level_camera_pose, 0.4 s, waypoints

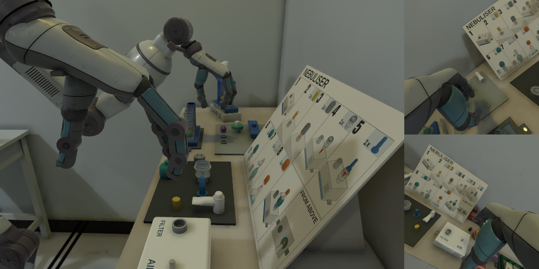R -107 159 319, 0 100 0, 100 0 -8, 119, tips 21 -14 152, 30 130 154, 6 130 155. L 36 250 892, -1 100 0, -99 -1 16, 42, tips 22 -27 153, 30 -89 154, 6 -89 154. Base. Camera 1187, -1 38 93, 100 2 0
R473540330500600500600500492119t500500500i500500500m500500500 L509563473499600500401499516042t500500500i500500500m500500500 B500500500

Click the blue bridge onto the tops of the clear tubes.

L545580482500600500400500507043
